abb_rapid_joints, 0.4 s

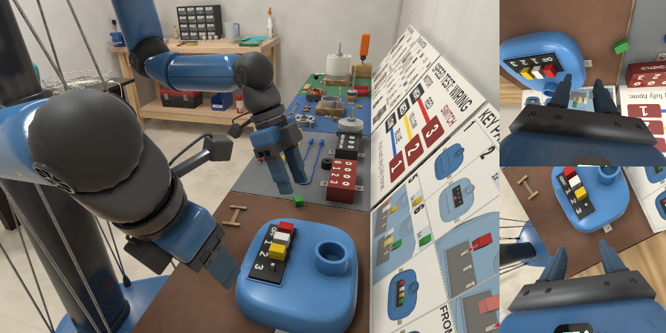R joints 15 3 100 25 -101 99, 472 -226 149, 14 39 -91, 95 -33 0, 61. L joints -21 5 92 0 -72 -1, 525 46 110, 38 -15 -91, 37 93 0, 42. Torso joints 831. Base. Camera 626 -473 443, -30 82 -49, 95 32 -5
T_ROB_R: MoveAbsJ [15.1,3.3,100.1,24.7,-100.6,99.2], vmax, fine, tool0;
T_ROB_R: g_MoveTo 60.9;
T_ROB_L: MoveAbsJ [-20.7,4.6,91.6,0.4,-72.3,-0.9], vmax, fine, tool0;
T_ROB_L: g_MoveTo 41.6;
Set_torso [831.2];
Set_base [0.0,0.0,0.0];

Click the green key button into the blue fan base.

T_ROB_L: MoveAbsJ [-20.4,3.1,91.1,-11.4,-72.4,28.0], vmax, fine, tool0;
Set_base [0.0,0.1,0.0];
